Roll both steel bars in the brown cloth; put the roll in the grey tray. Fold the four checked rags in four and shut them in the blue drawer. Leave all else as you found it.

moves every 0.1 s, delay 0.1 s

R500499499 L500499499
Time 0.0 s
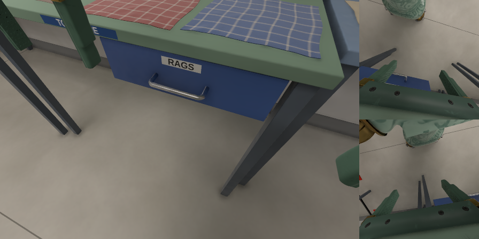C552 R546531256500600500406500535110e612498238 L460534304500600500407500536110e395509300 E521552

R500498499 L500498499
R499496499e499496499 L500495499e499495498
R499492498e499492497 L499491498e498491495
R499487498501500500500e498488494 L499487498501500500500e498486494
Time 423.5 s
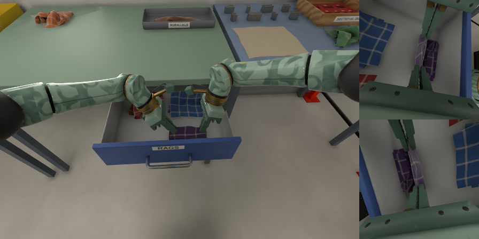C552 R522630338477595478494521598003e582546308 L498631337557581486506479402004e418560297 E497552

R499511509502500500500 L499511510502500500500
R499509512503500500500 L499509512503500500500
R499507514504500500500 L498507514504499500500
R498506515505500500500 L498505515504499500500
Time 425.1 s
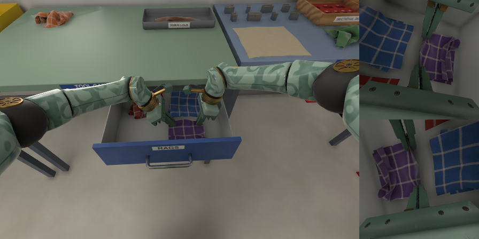C552 R521637352476597491494507600003e576551308 L496638350556582497506493400004e425564298 E497552

R500481493497501499500 L501481494496500500500
R501479492495501499500e502484501 L501479492495500499500
R501480491494500500500e502485501 L501480490495500499500
R501481490495500500500 L501480489496500500500
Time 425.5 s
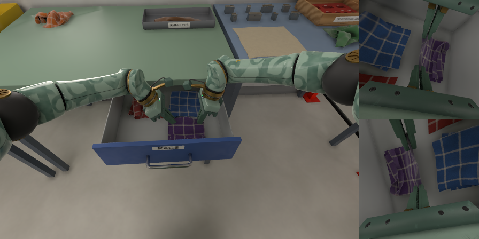C552 R521631349477597487495512599003e577546309 L496631348556582493506488401004e423560298 E497552

R502482488496500500500 L502482488496500500500
R502482487497500500500 L502482487496500500500
R501484486497500500500 L502484485497500500500
R501488488497500499500 L501488488498500500500
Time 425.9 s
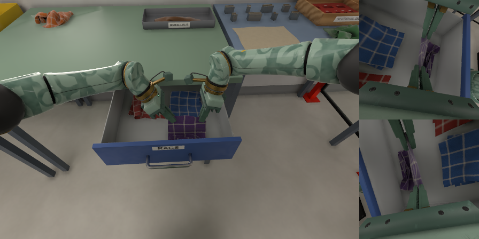C552 R521623344477596482494518598003e580541308 L497623343556582489506482402004e419555299 E497552

R501492491 L500492491
R501495496 L500495496
L500498499499500500500
hold
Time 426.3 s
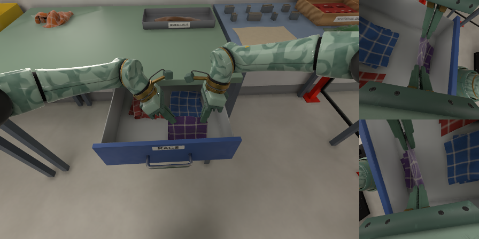C552 R522619341478595479494520598003e582538308 L497619339556582488507480402004e416553298 E497552

hold
L500499499
R499501500 L500500500
R499503503 L499502503
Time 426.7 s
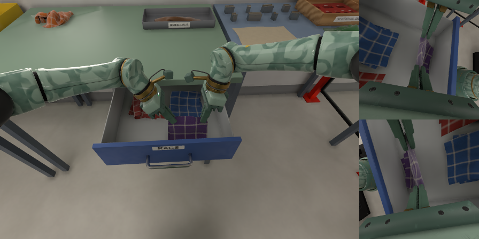C552 R522619341478595479494520598003e582538308 L497619339556582487507480402004e417553298 E497552

R499505506 L499505507
R499507510500500501500 L499508510501500499500
R499509511501500501500 L500510511
R499510511 L499510511
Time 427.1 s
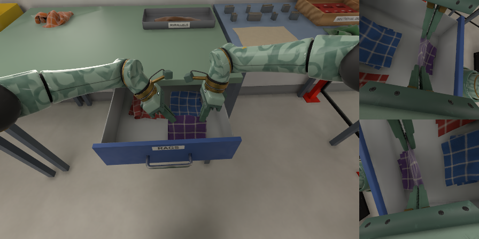C552 R521622344477595479494520598003e580540308 L497622343557581487506480402004e419555299 E497552

R498511511 L499510511501500500500
R498511509502499500500 L499512509502500500500
R499512507503500500500 L499513507503500500500
R499512506503500500500 L499512506503500500500
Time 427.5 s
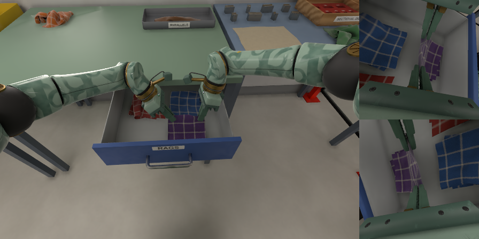C552 R521627349477595481493518598003e575544309 L497627347557581488506482402004e423558299 E497552

R499512506503500500500 L499512506503500501500
R499512505503500500500 L500512505503500501500
R500512504503500501500 L500511504503500500500
R500510503504500501500 L499511504504500500500
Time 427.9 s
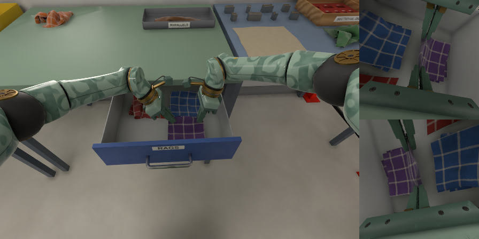C552 R520632351477596484494515599003e573548309 L496632350557582491506486401004e426561299 E497552

R500509503504500500500 L499510503504500500500
R499509501504500500500 L500509502504500500500
R499509501503500500500 L500508501503500500500
R500507501503500500500 L500507501503499500500
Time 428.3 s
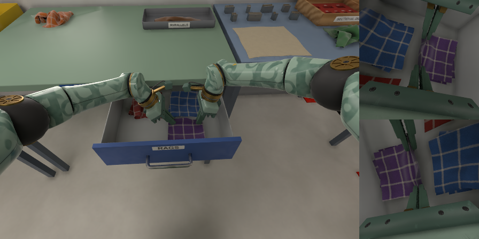C552 R520637352476597490494509599003e574551309 L496637351557582496506491401004e427564298 E497552

R500504501 L500504501
L500502500
hold
hold
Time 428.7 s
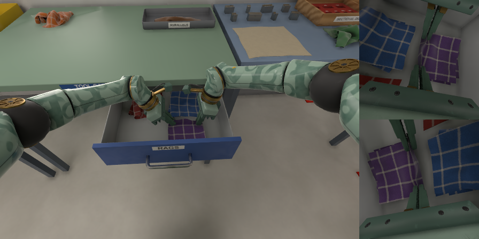C552 R520638353476597491494507600003e574552308 L496639351557582498507493400005e427565298 E497552

hold
R500499502501500500521 L500499502501501501520
R500498504503500500500 L499498504503501501500
R499497506505500501500 L499497506504500501500
R499496507506500501500 L499496507505500501500
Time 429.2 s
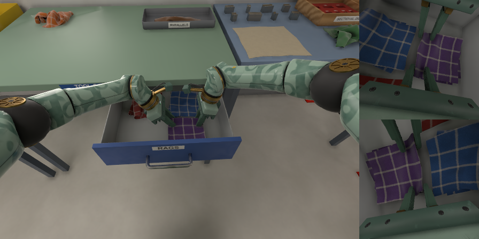C552 R520638354476597494494505600024e574551308 L496638352556583500506496400025e427565298 E497552

R500495510508500500500 L500495509508500500500
R500494511511500500500 L499495510511500500500
R499492511513500501500 L498492511513500501500
R499489509512500501500 L499489509512500501500e490489501
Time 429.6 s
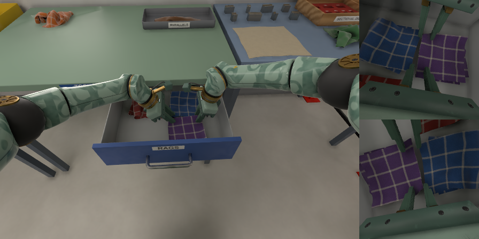C552 R520636358476597507494491599024e576549308 L496636357555583510506509401025e425564298 E497552

R500484505507500501500 L499484505507500501500
R500479501 L500479500
R500473496499500500500 L500473496499500500500
R500469492497500499500 L500469492497500499500
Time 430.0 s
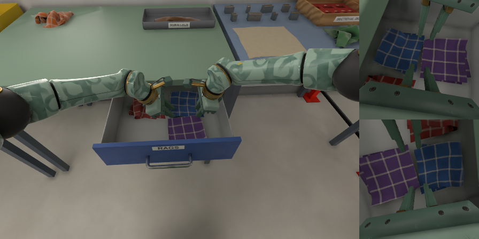C552 R520629360474595515494482598024e580544308 L495629358554582517505517402025e421558298 E497552

R500465489495500500500 L500465488495500499500
R500464488494500500500 L500464487495500500500
R500470490495500500500 L501470489495500500500
R500480492497500499500 L500480492
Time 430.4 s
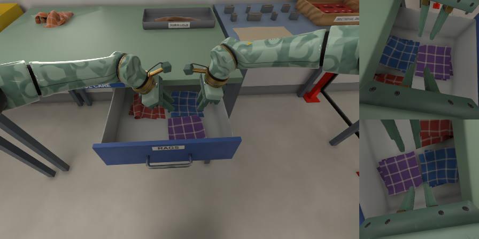C552 R520614356475596509494489599024e583535307 L495615354555583513506511401025e416549299 E497552

R500490496 L500490496498501500500
R500496498499500500500
hold
hold
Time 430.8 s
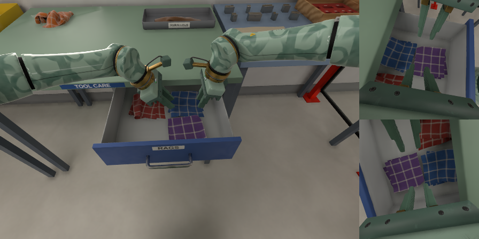C552 R520611354475597507494491599024e584532307 L495611353555583510505509401025e415546299 E497552

L500499499
hold
R500495499500500499518 L496494498500500501511
R502487497500500498500 L489486495500499503500
R503476494500501497500 L480476491500499506500
R504468492500501496500 L474468486499499509500
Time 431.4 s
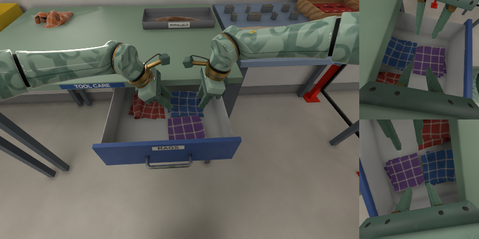C552 R520608354476597507493491599042e584530307 L493609352553584511506509401036e413544298 E497552

R505463491500500495500e500469494 L470462485499499511500
R506462490500501495500e502469492 L468461484499499512500
R506466490500503495500 L468465485498496510500
R507474490500506496500 L471473487498492508500
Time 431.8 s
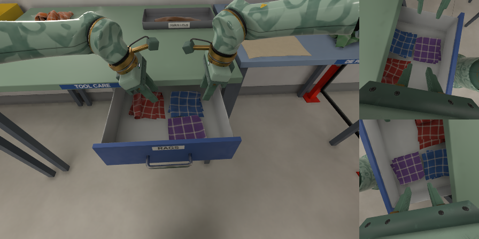C552 R522594350483598508494491599042e585518304 L481594346540591511506509401036e405529294 E497552

R506480491499509498500 L475479489498488506500
R506484491499511499500 L478484490497484504500
R507486491499513499500 L478487491497482503500
R507488490499513498500 L478488491498482503500
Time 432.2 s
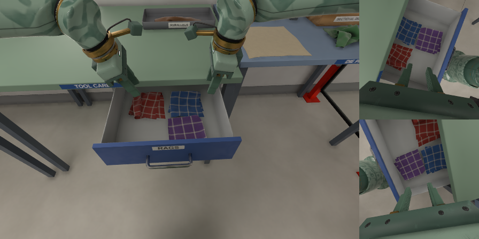C552 R525584346487599509506492599042e588511301 L470584342530594514522508403036e398520288 E497552

R506488490499513498500 L478488490498483504500
R506488489499513499500 L478488490497483503500
R507487489500513499500 L478488491497483503500
R507488489499513499500 L478489491498482503500e492487487
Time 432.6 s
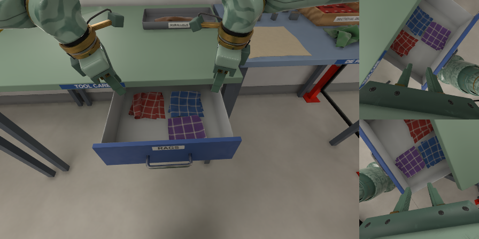C552 R527579342491599509525493597042e590507298 L460579338522596518546506412036e393516282 E497552

R507488490499513499500 L478489490498482503500
R507488490499513499500 L478488490498483503500
R507488490499513499500 L478488490498483503500
R507488489499513499500 L478488490498482503500
